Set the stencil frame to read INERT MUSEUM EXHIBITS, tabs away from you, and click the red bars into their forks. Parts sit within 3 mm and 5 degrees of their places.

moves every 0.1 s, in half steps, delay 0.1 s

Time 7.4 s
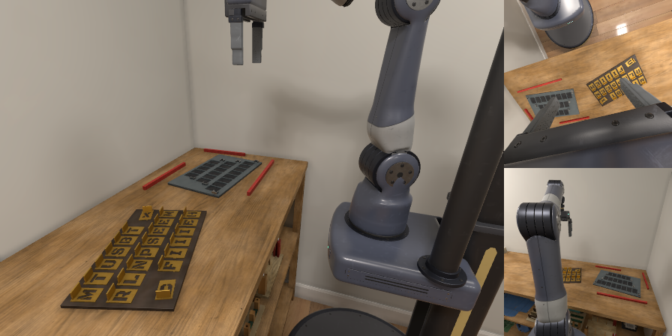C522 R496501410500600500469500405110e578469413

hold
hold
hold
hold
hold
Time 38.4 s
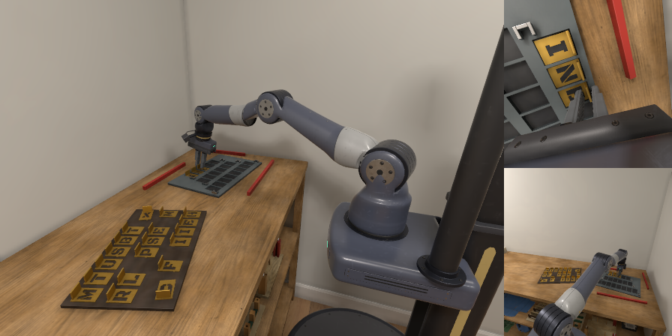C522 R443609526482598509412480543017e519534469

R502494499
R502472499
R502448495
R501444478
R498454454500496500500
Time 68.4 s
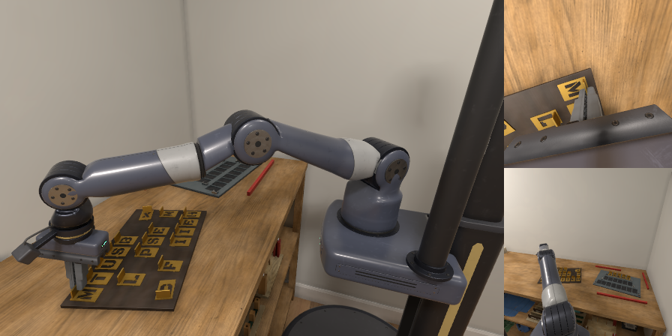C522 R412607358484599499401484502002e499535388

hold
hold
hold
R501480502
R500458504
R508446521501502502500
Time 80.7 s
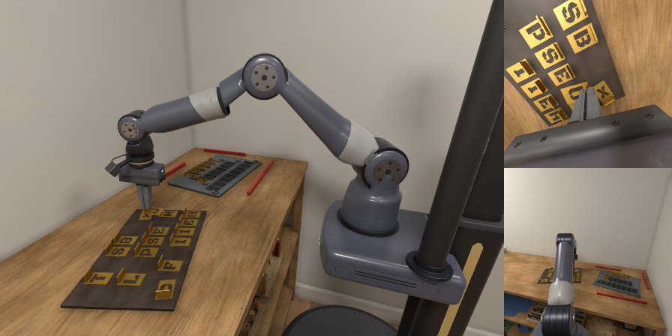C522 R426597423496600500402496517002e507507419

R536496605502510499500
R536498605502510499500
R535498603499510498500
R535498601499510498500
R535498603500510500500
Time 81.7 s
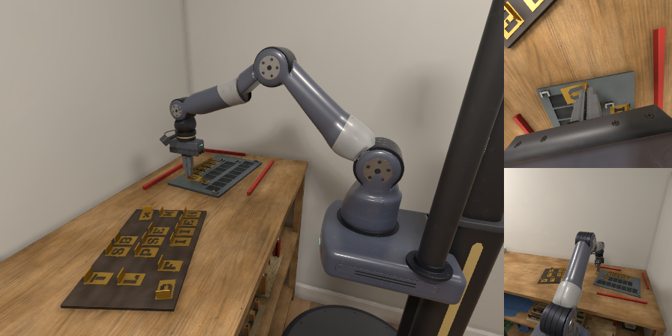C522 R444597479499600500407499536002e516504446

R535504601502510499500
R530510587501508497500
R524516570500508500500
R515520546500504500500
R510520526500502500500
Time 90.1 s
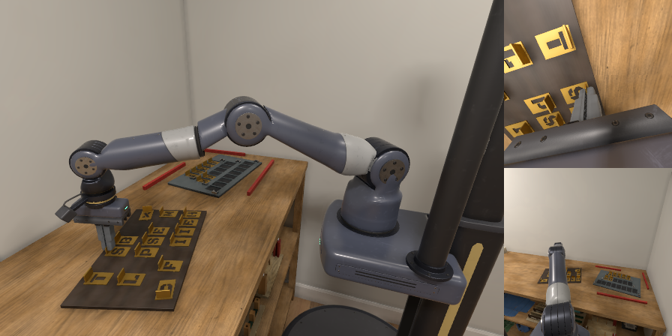C522 R412607389495600501400495502002e497529404

R509446520
R518456542500504500500
R527470571499508498500
R535484592499510498500
R540494603499510498500
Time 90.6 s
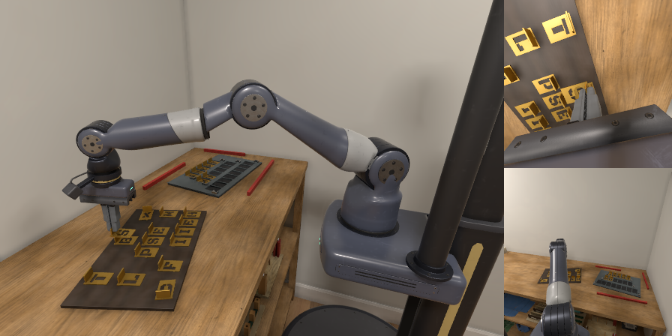C522 R415597397495600501400495505002e500519408

R540496603499510498500
R539498601500510500500
R540498603502510499500
R539496601501510497500
R539498601499510498500
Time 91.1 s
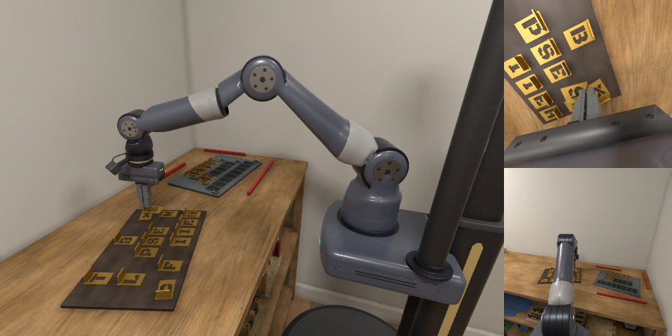C522 R425597425496600501401496515002e507508422

R539498601499510498500
R540498603500510500500
R539498601502510499500
R539498601501510497500
R539498601499510498500
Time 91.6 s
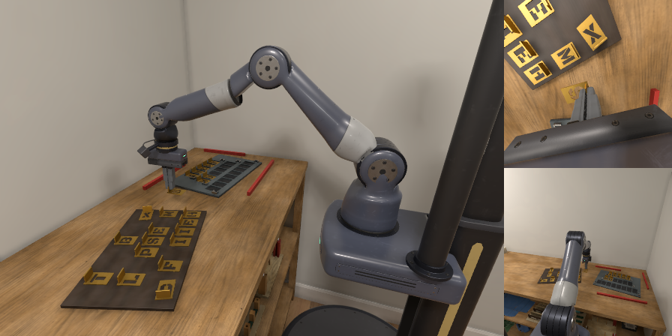C522 R435597453497600501403497524002e512503435

R538498604500512500500
R540498603502510499500
R538498599501510497500
R538498599499510498500
R537498602500510500500
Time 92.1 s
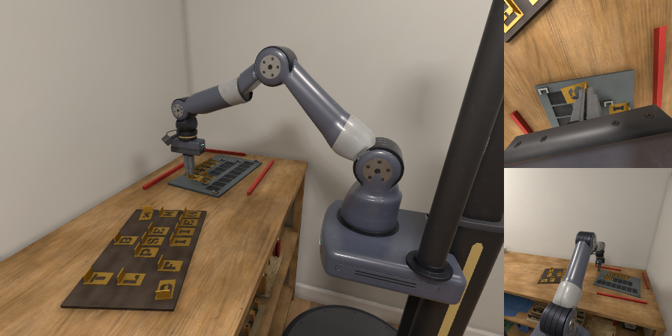C522 R445597481499600501406498533002e517503448

R537500602500510500500
R537504597502510499500
R534512586502508499500
R526516569500508500500
R518520547
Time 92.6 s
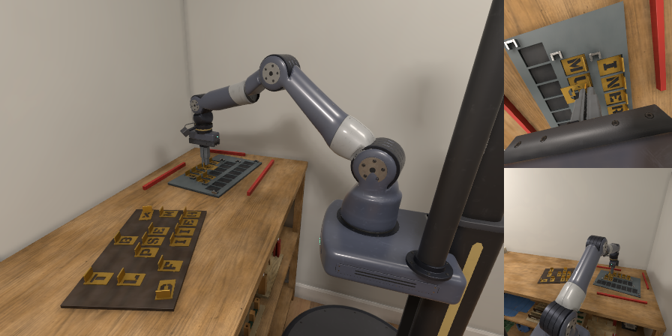C522 R454598507499600501409499542002e520509461

R510518526502502499500
R505510511502502499500
hold
hold
hold
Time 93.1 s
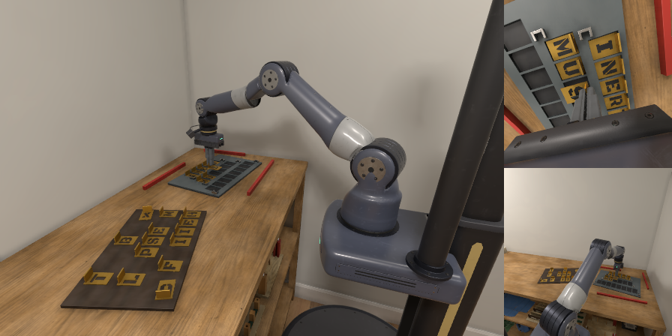C522 R457602514500600501410499544002e520513466

hold
hold
R500498496
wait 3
R503512501
R503524501
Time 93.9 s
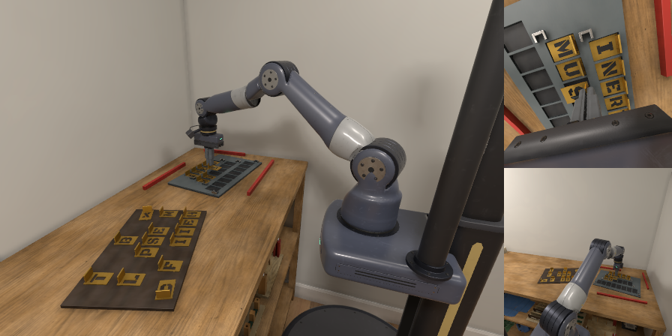C522 R456602514500600501410499544002e520512465

R503526501498500501500
R502518499
R502514499
R502512499
R502506499
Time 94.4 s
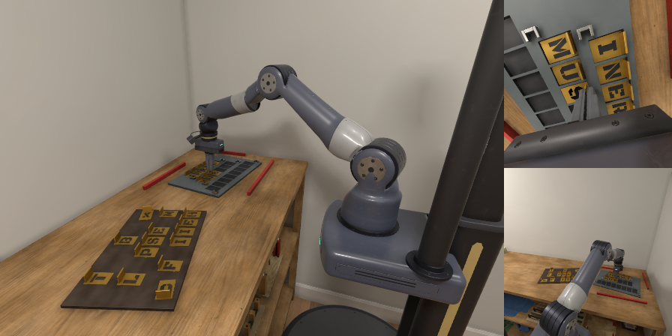C522 R457608514499600500410499544002e519515467

hold
hold
R502498499500500500515
hold
hold
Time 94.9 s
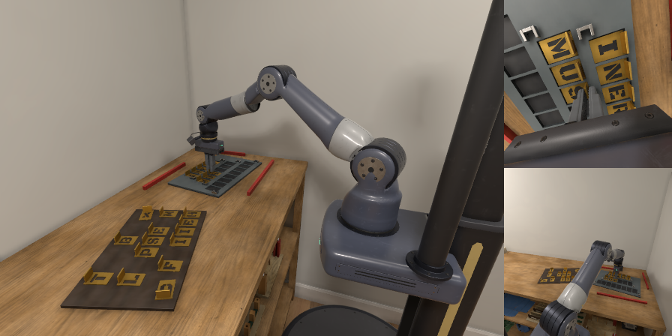C522 R457609514499600500410499544011e519515467

hold
R502486499
R502460499
R499446489500498500500
R494450469500496500500
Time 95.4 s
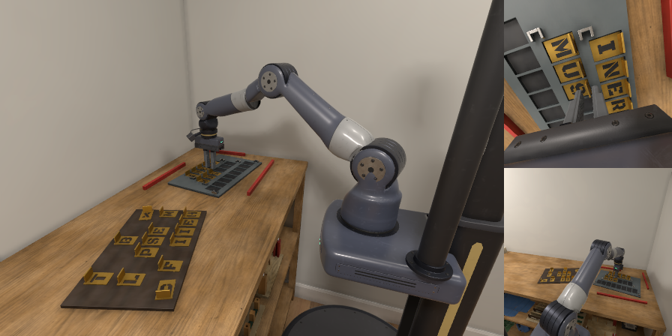C522 R457603514499600500410499544017e520514466

R487464444500494500500
R481476418500490500500
R477488400500488500500
R475496397500488500500
R475498397500488500500
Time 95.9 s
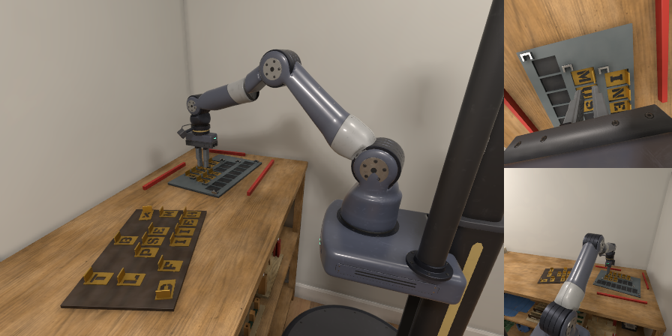C522 R451597492499600500407499536017e519504454

R477498396500488500500
R477498396500488500500
R476498398500488500500
R475500397500486500500
R477498400498486501500
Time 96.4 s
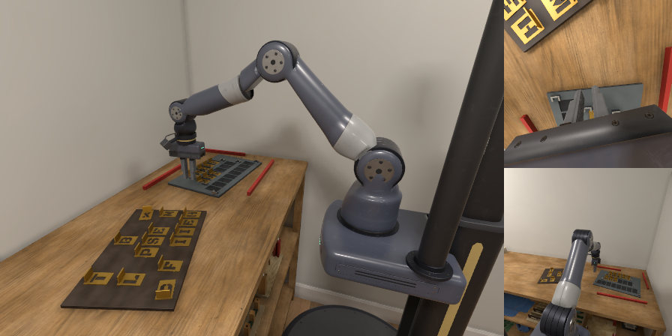C522 R444597463500600501403499524017e517500440

R476498398498488501500
R476498398500488500500
R475500397500488500500
R477498400498488501500
R477500400498488501500
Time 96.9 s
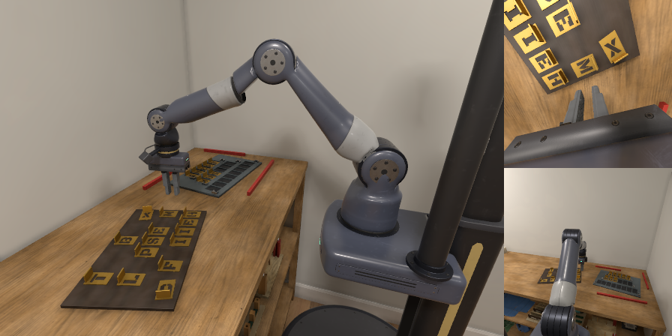C522 R438597438500600501401500514017e514500429

R476502398500488500500
R477506405500488500500
R481512423498490501500
R487516444498494501500
R493520466500496500500
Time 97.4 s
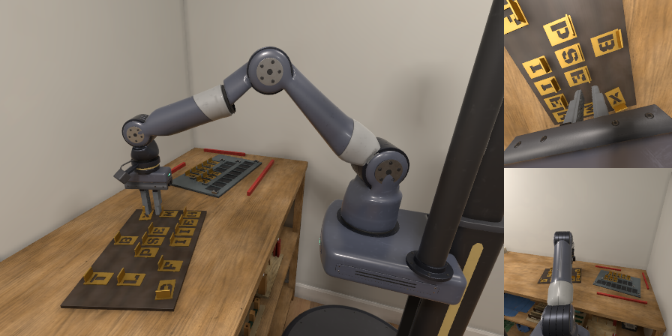C522 R431599414500600500400500504017e510504417

R498514481
hold
hold
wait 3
R504498503
hold
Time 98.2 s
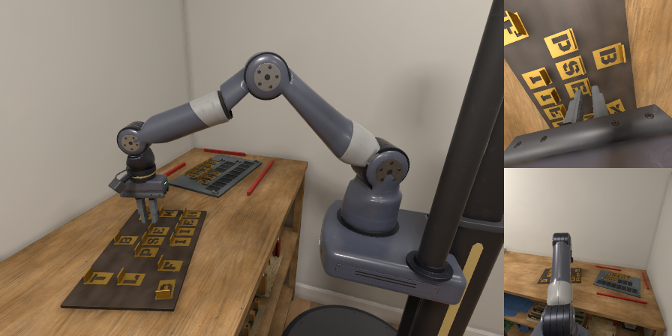C522 R431602410500600501400500503017e508507414

R502498504
hold
hold
R503512501
R501524502498498501500
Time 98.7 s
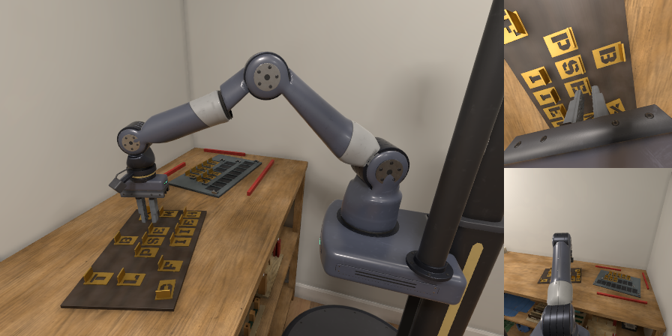C522 R431602411500600501400500503017e507507415

R501526502
R501518502
R503510501
hold
hold
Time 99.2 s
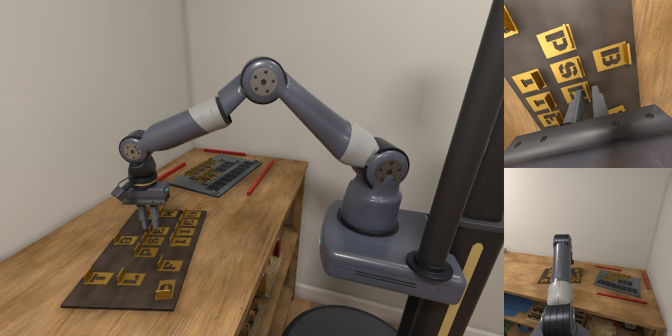C522 R430608411500600500400500502017e506509415

R503496501501500502483
R503498501
hold
hold
hold
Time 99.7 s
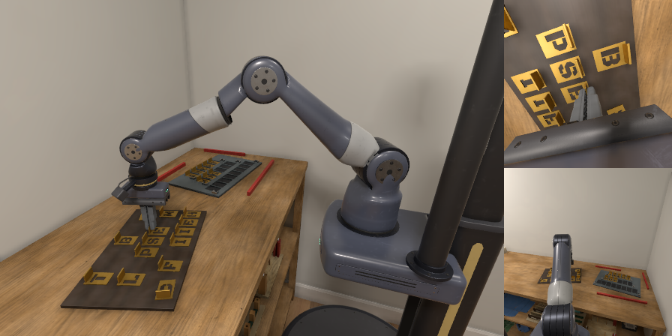C522 R430608411499600500400499502002e506509415

hold
R503476501
R504454503
R507448519500502500500
R513458541500506500500
R522472569500508500500
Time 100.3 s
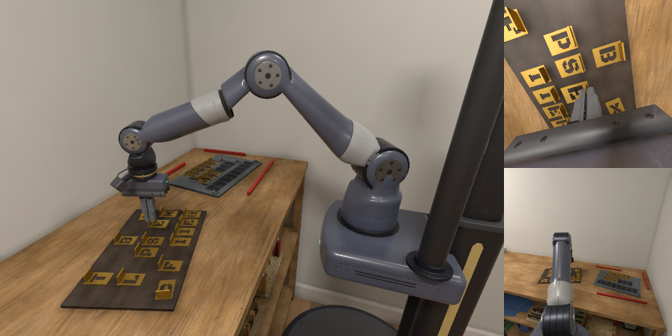C522 R431600412499600500400499502002e509505415

R529484590500510500500
R531492603500512500500
R530496601500512500500
R529498599500510500500
R530498601500510500500
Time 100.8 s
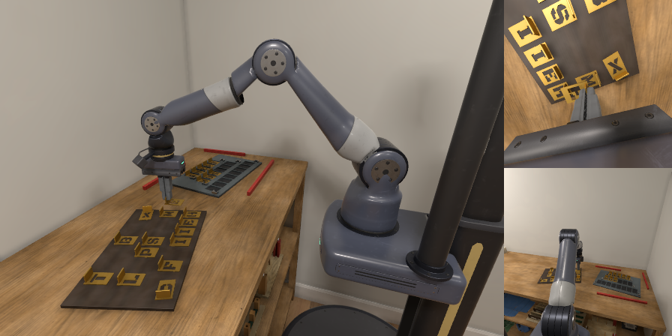C522 R437597435499600500401499512002e514500427

R530498601500512500500
R529498599502512499500
R530498601502510499500
R529498599500510500500
R530498601500512500500
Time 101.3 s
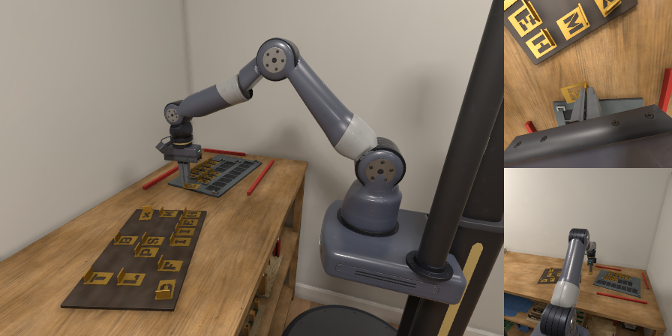C522 R445597465499600500403499523002e518499442

R530500601500512500500
R530500601501512502500
R530498601503512501500
R529498599502510499500
R529498599500510500500
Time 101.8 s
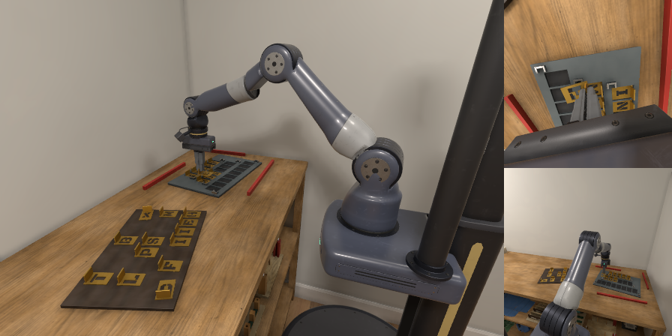C522 R453597493499600501406499533002e521503455

R529500599500512500500
R530504596500512500500
R524510584502510499500
R519514568503508501500
R514518544
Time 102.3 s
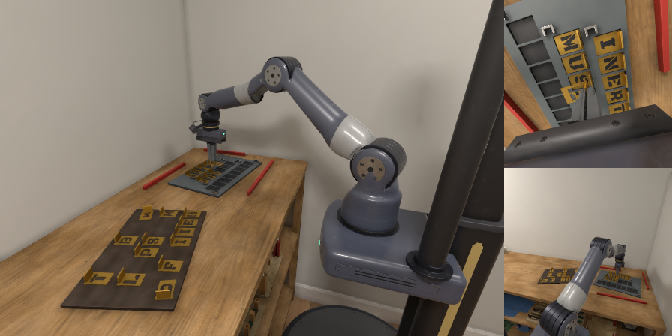C522 R459598516500600500409499542002e522511466

R509518524500502500500
R504512509
hold
R502498499501500502500
hold
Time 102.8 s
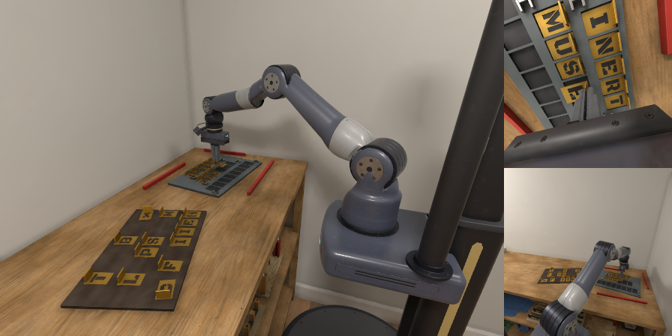C522 R461602523500600501410499544002e522515470

hold
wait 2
R501498497
R500498496
hold
hold
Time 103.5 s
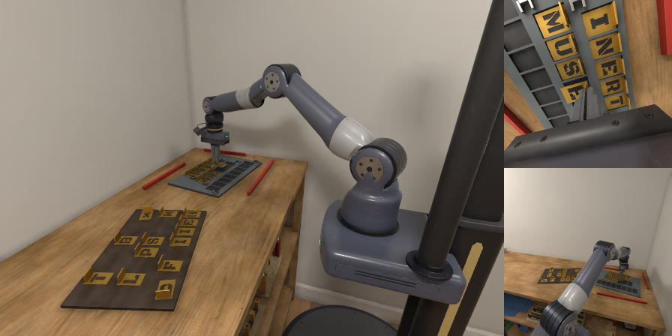C522 R461602523499600501410499544002e523515470

hold
R502510499
R502522499
R502524499
R502518499
R502514499
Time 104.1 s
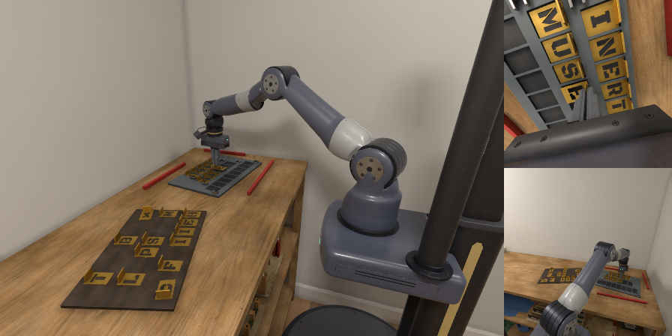C522 R461607523499600501410499544002e522516471

R502512499
hold
R502500499
hold
hold
R500498500500500500515
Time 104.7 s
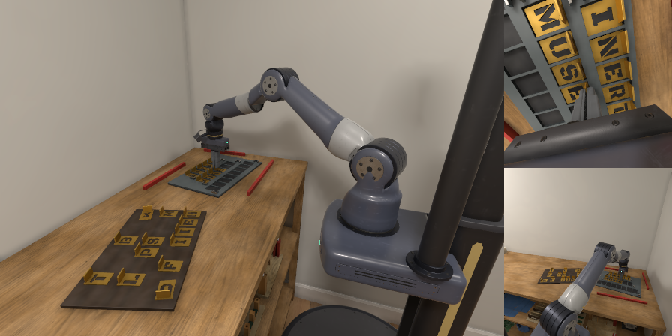C522 R461608523499600501410499544002e522517471

hold
R502500499
hold
R502486499
R502460499
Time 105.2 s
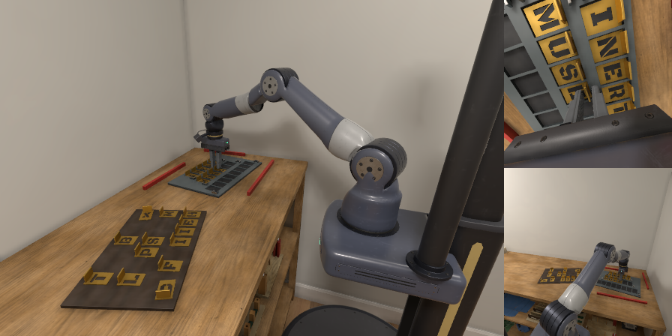C522 R461608523499600501410499544017e522517471

R501446488500496500500
R502450471500490500500
R500464445500480500500
R499478419500470500500
R497488400500464500500
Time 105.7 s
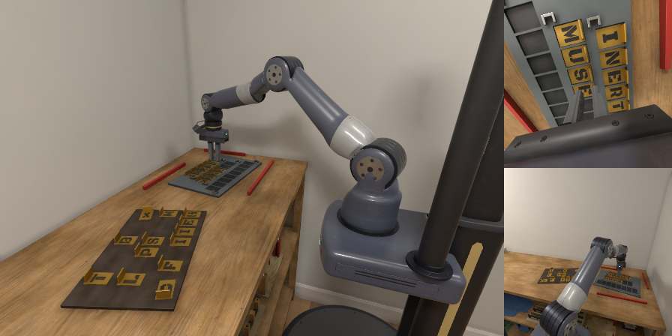C522 R461597515499600501406499534017e524509466

R498496397500464500500
R499498399500464500500
R500498398499464498500
R500498398499462498500
R499498399500462500500
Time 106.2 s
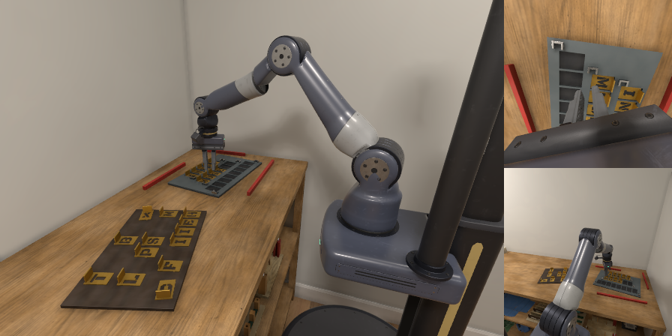C522 R460597484500600501400500496017e525495449

R499498399500464500500
R499498399500464500500
R499500401498464501500
R499498401498464501500
R499498401499464498500
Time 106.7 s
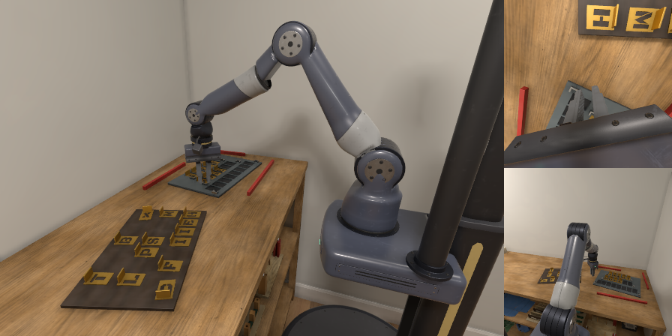C522 R459597457499600501407499463017e527489436

R497498400500462500500
R498500402500462500500
R499498401500464500500
R499498399498464501500
R499498399497462499500
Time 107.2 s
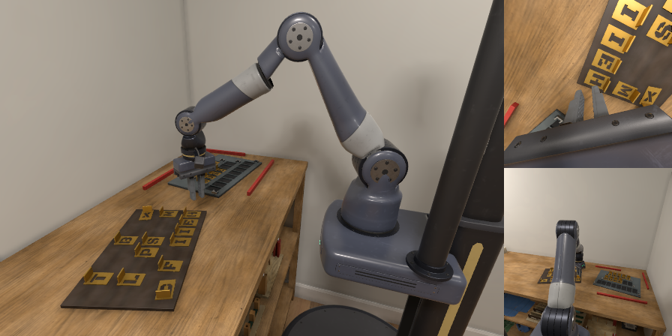C522 R458597432499600501423500436017e527487425

R498500402499464498500
R498500402500464500500
R499498401498464501500
R499498401498464501500
R498500402500462500500
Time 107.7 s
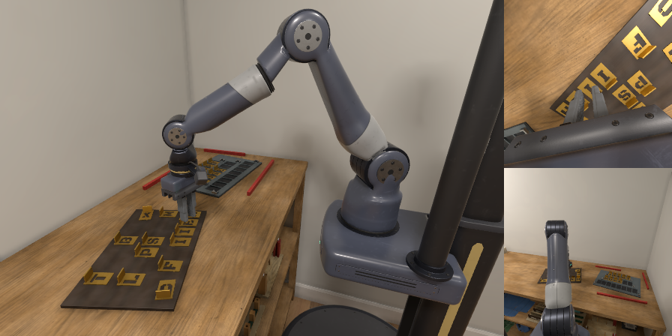C522 R457597401499600501453500412017e526488411

R497500400500462500500
R498498402499464498500
R498498402497464499500
R499500401498464501500
R499502399500462500500
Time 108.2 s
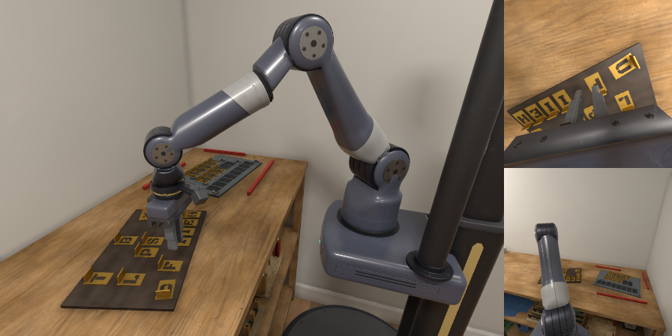C522 R456597374499600501486501401017e524492398

R498506408500466500500
R497514424498472501500
R498518445498478501500
R500520467500486500500
R501516484
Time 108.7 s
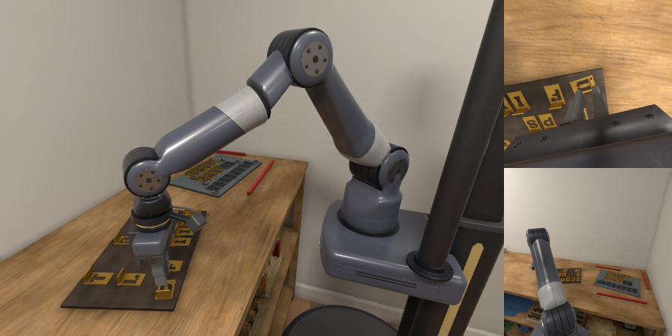C522 R456601355500600501510501401017e521498388

R502506495
R503500501498500501500
hold
hold
hold
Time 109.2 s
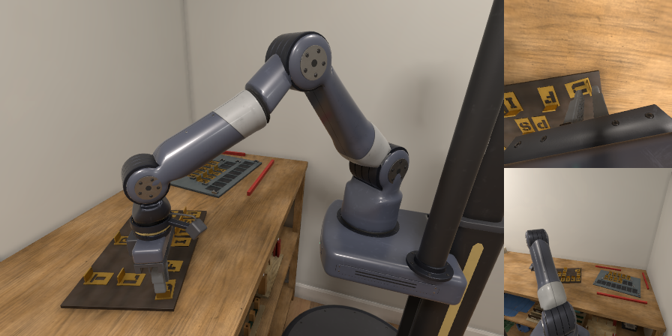C522 R456602355499600500511501401017e521499388

hold
R502498504
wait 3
R501510497
R500522496
R501524497
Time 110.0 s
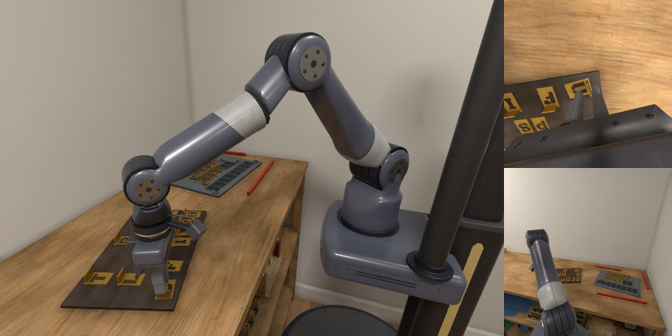C522 R456604354499600500511500401017e521499387

R503518501498500501483
R503510501
hold
hold
hold
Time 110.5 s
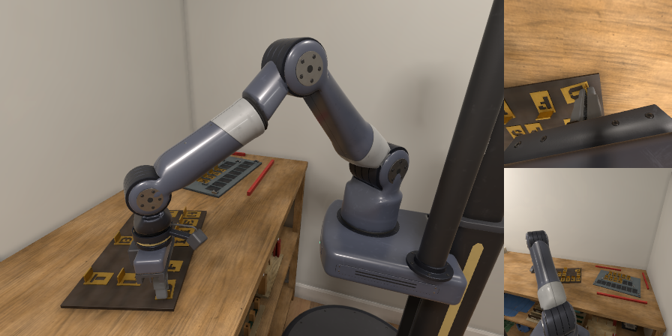C522 R456608354499600500511500401002e519501387

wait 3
R503476501
R503454505
R503448521500506500500
R504458545500514500500
R506472574500524500500
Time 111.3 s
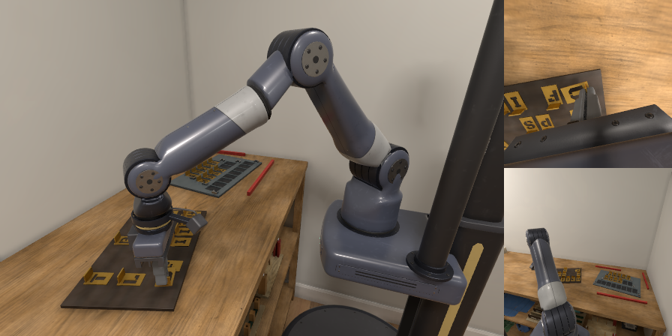C522 R456599357499600500508500400002e522497389

R509486598500534500500
R509494607500538500500
R507496607502538499500
R509498607502536499500
R509498608500536500500
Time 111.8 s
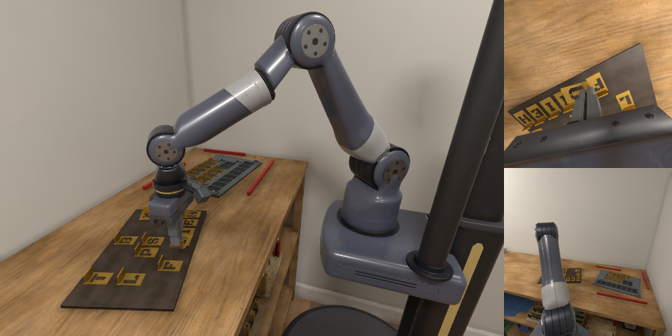C522 R457596383499600500476500403002e525490401

R509498607500536500500
R507498607500538500500
R508498609502538499500
R509498608502538499500
R509498607501536502500
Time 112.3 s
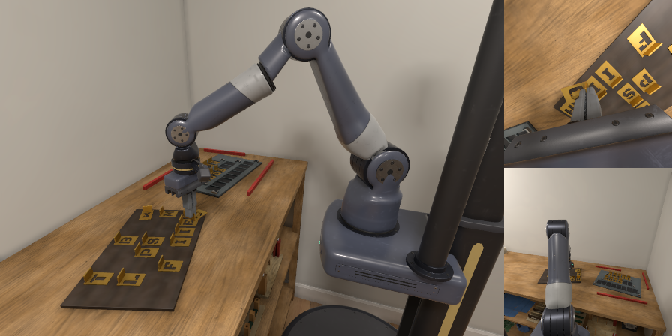C522 R459596413500600500444500417002e527487415

R509498607501536502500
R509498607500536500500
R509500607502538499500
R508500609502538499500
R507498607500536500500
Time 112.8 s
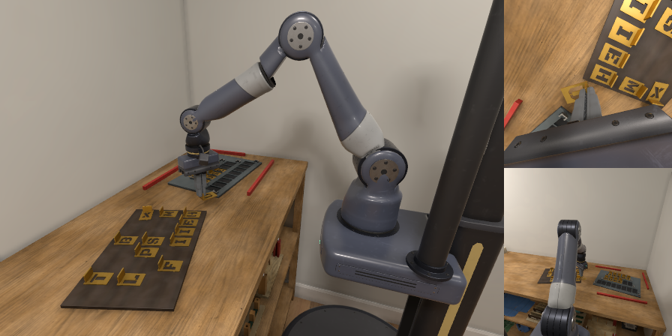C522 R461597441500600500419500441002e528487427

R509498607500536500500
R508498605503536501500
R507498607503536501500
R507498607500538500500
R509498607500538500500
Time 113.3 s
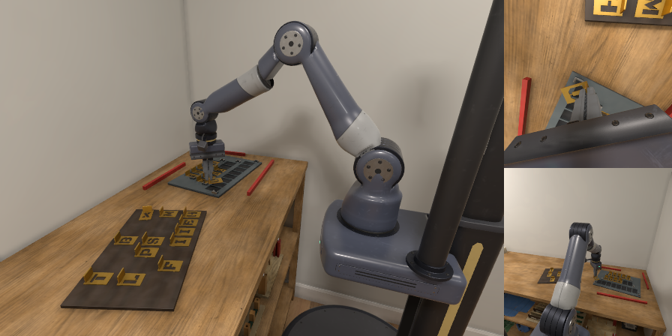C522 R462596471499600501404500472002e528490441

R508498605500536500500
R508498605502536499500
R507500607502538499500
R509500607501536502500
R509500607501536502500
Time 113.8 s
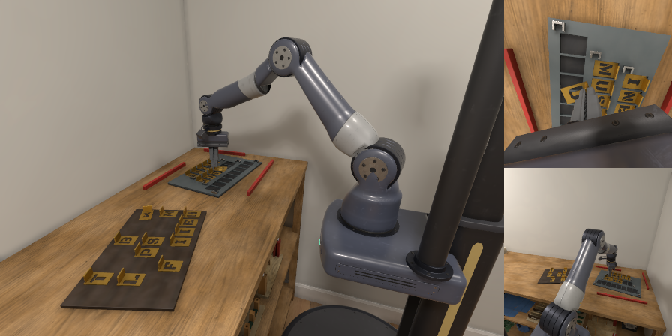C522 R464597503500600500401500510002e526500458

R508500605500536500500
R507504603502536499500
R506510592503532501500
R506516574501526502500
R503520549500518500500
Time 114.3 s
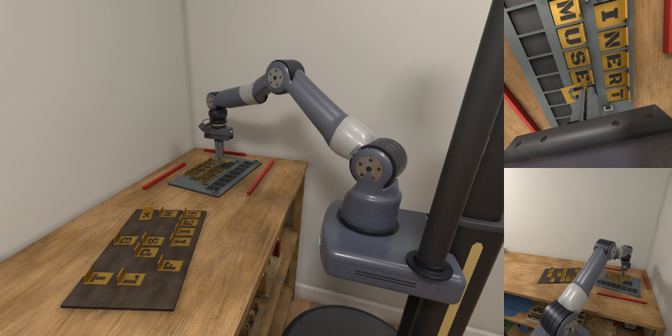C522 R465598527500600501407500538002e525512470

R502520528502510499500
R502512508
R503502501
hold
hold
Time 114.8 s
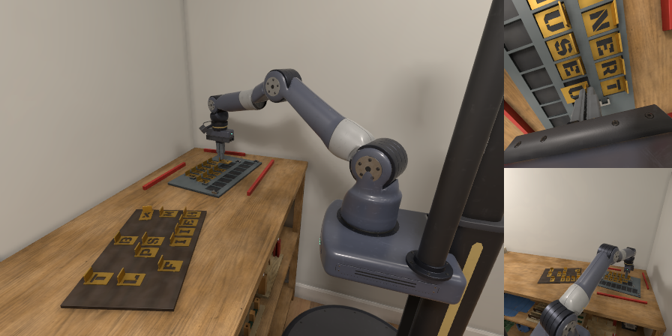C522 R466602532500600501410500544002e524518475

hold
hold
R501498497
hold
R501498497
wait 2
R502512499498502501500
R502524499
R502524499
R502516499
